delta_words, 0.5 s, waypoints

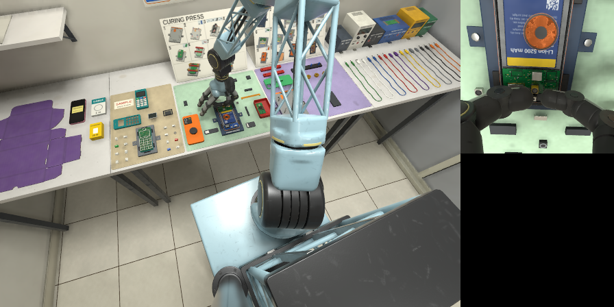R -37 798 690, -1 100 -1, -96 -1 -27, 8, tips 0 -17 158, 30 114 165, 0 14 160, -30 114 165. Base. Camera 831, 0 89 46, 100 0 0

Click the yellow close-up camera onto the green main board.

R left 12 down 9 near 3 open 4t500498500i500510492m500502500r500510492 B500500500
